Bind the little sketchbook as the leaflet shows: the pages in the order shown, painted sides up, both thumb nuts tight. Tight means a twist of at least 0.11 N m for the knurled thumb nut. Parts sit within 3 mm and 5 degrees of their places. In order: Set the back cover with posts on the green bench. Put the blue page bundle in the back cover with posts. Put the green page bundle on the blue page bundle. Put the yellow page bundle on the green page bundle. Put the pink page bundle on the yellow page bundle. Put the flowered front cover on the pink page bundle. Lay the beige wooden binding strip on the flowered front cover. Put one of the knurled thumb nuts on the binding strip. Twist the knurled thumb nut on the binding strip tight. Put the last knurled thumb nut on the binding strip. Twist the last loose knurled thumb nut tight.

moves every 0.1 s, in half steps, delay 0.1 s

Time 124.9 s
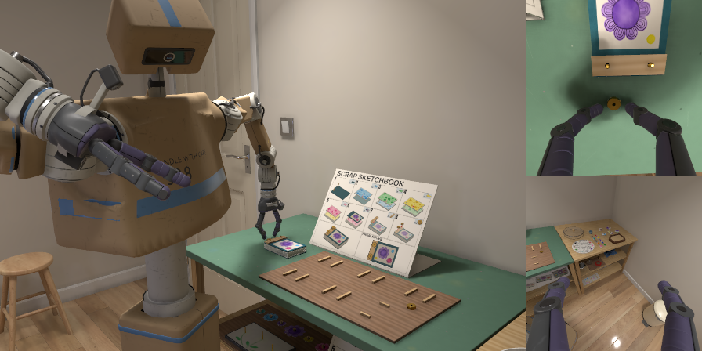C512 R470530383585553494501486401126t500426646i500574647e359510398 L502643663500600499422500438032t500524647i500476647e486522642

L497510499
L499506498e513506494
Le512502497
hold
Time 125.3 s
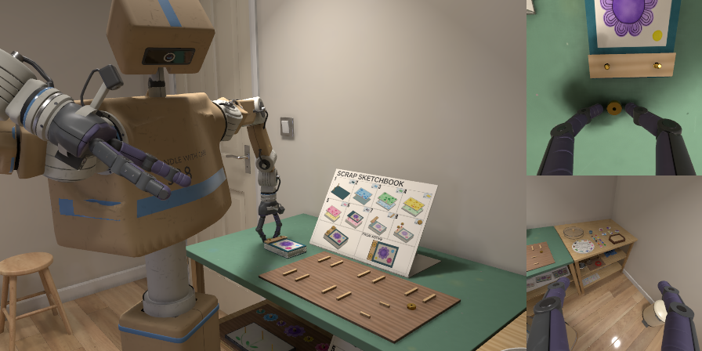C512 R470530383585553494501486401126t500426646i500574647e359510398 L502646664500600500422500438032t500524647i500476647e489525641

hold
Lt500494500i500505500
hold
Lt500494500i500505500
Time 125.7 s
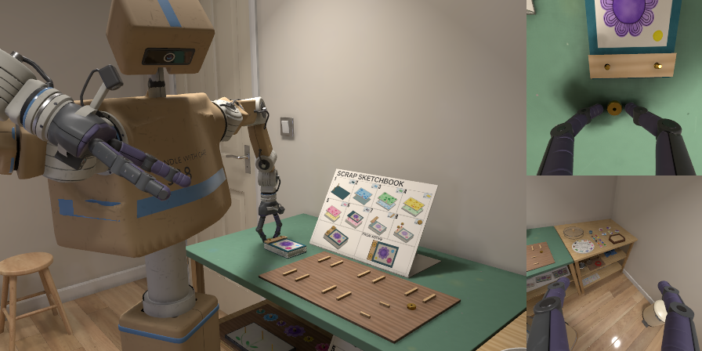C512 R470530383585553494501486401126t500426646i500574647e359510398 L502646663500600500422500438030t500523647i500476647e490525641

Lt500495500i500505500
Li500505500
Lt500496499i500504499
Lt500493497i500509497
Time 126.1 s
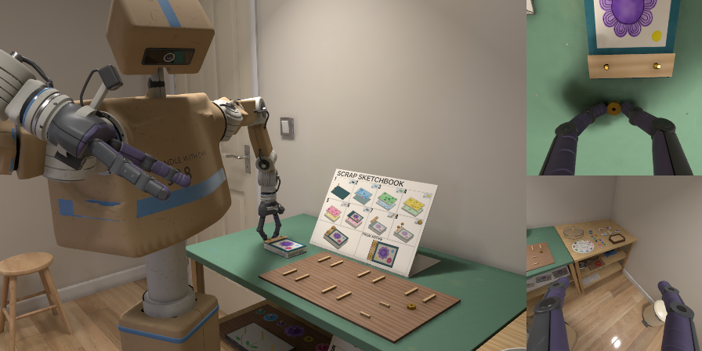C512 R470530383585553494501486401126t500426646i500574647e359510398 L502646663500600500422500438017t500516646i500483647e490525641

Lt500492497i500510496
Lt500492497i500510496
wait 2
L500494500
L499488498
L501474497500494500500
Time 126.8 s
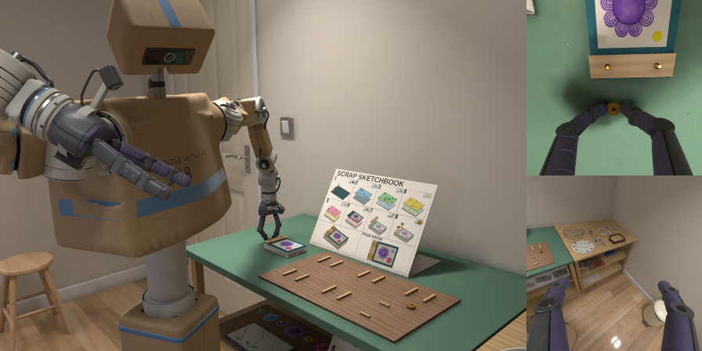C512 R470530383585553494501486401126t500426646i500574647e359510398 L502645663500600500422500438017t500516646i500483646e489524641

L502460495500488500500
L508450489500480500500
L514448482500474500500
L521454474500472500500
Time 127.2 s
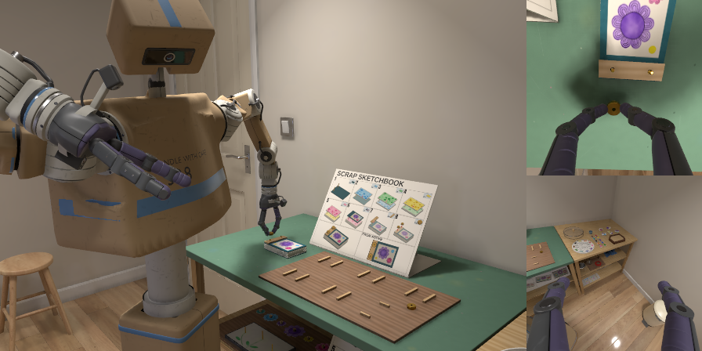C512 R470530383585553494501486401126t500426646i500574647e359510398 L504638662500600500429500430017t500516646i500483646e484519642

L526468467500472500500
L528482466500472500500
L526492467500472500500
L519496475500476500500
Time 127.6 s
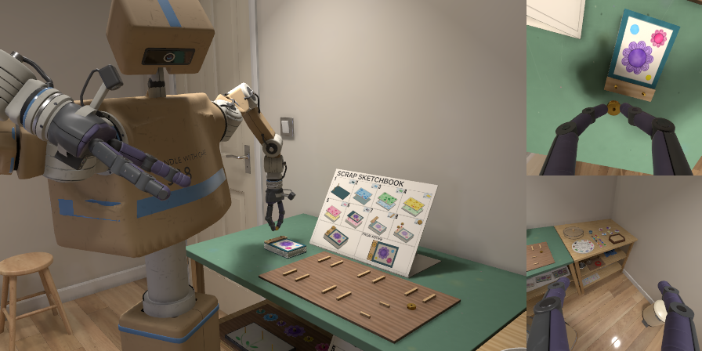C512 R470530383585553494501486401126t500426646i500574647e359510398 L509632655500600500447500415017t500516646i500483646e481515642

L512498483498482501500
L507498492
hold
hold
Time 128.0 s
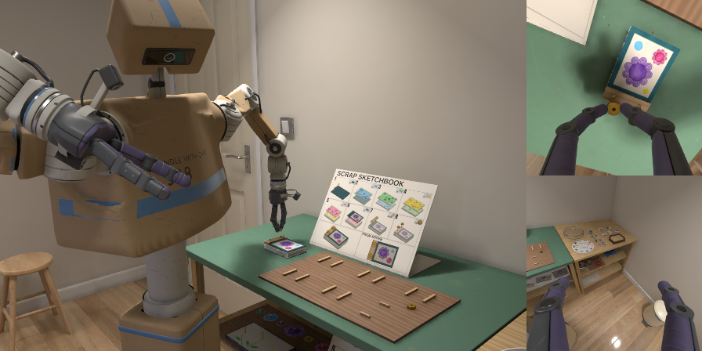C512 R470530383585553494501486401126t500426646i500574647e359510398 L511632653500600500454500411017t500516646i500483646e482516642

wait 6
L501502497
L503506496500502500500
L506510495502504499500
L508512494502504499500
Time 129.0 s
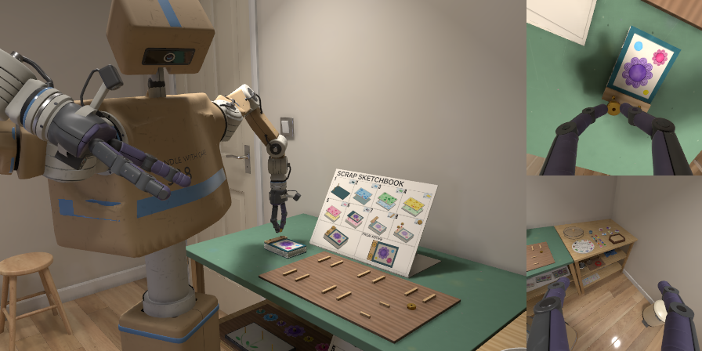C512 R470530383585553494501486401126t500426646i500574647e359510398 L512633653500600500453500412017t500516646i500483646e483517642

L506512495500504500500
L504510498
L501508497
L499506498
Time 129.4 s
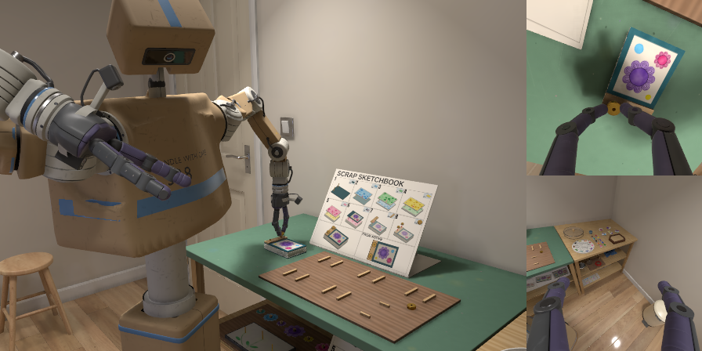C512 R470530383585553494501486401126t500426646i500574647e359510398 L513636652500600500451500413017t500516646i500483646e485519642

L500504500
L500502500
hold
hold
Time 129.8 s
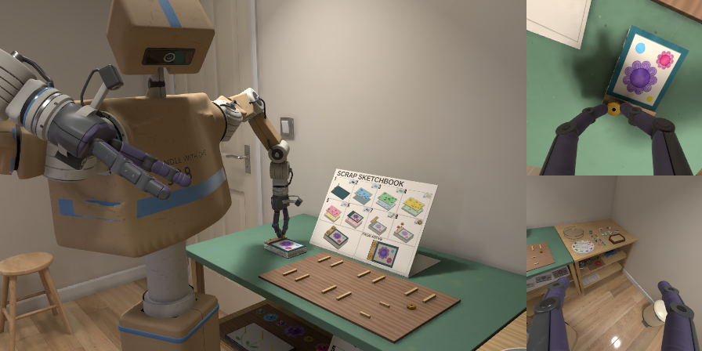C512 R470530383585553494501486401126t500426646i500574647e359510398 L513637652500600500451500413017t500516646i500483646e486519642

hold
L499498498500544500500
L500498500500588500500
L500498500500608500500
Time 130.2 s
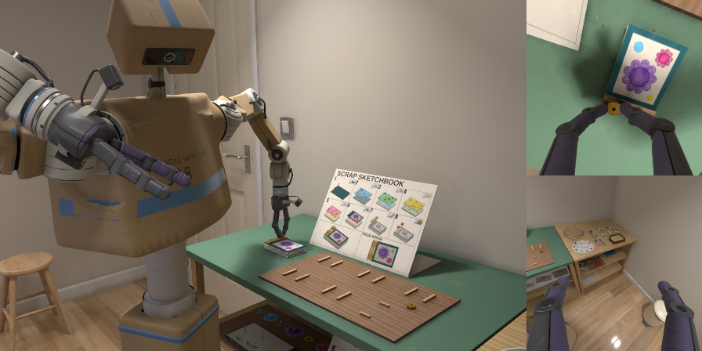C512 R470530383585553494501486401126t500426646i500574647e359510398 L513638652500600500434500425017t500516646i500483646e487519641

L500498500500610500500
L500498500500610500500
L500498500500610500500
L500498500500610500500
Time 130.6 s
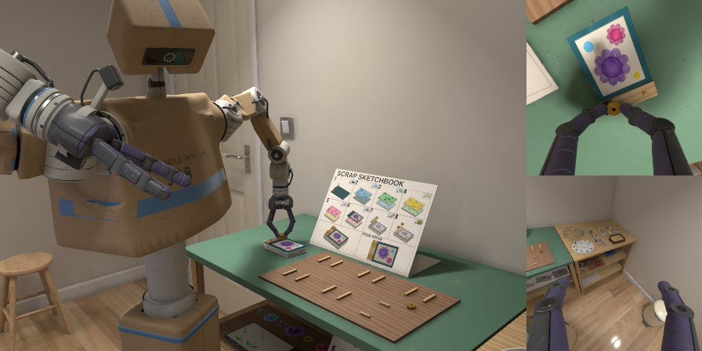C512 R470530383585553494501486401126t500426646i500574647e359510398 L513638652500600500400500495017t500516646i500483646e489518641

L500496500500608500500
L499498498500608500500
L499498498500612500500
L499498498500610500500e500500500
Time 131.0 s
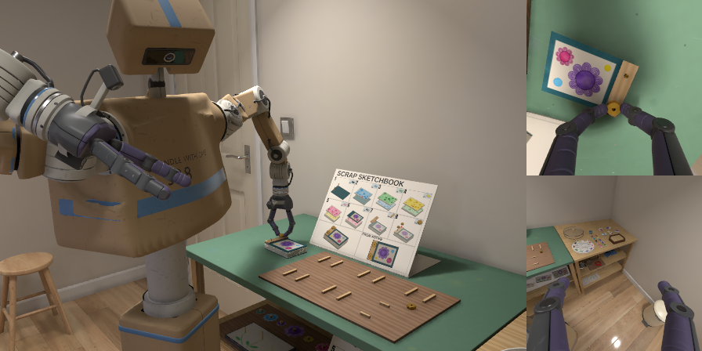C512 R470530383585553494501486401126t500426646i500574647e359510398 L513638652500600500426500567017t500516646i500483646e491517640

L499498498500610500500
L499498498500612500500
L499498498500610500500
L501498497500610500500
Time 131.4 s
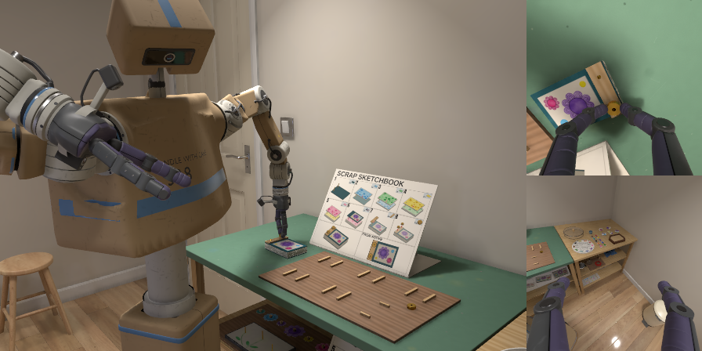C512 R470530383585553494501486401126t500426646i500574647e359510398 L513638652500600500496500600017t500516646i500483646e492516640

L501498497500610500500
L499498498500608500500
L499498498500608500500
L497498499500612500500
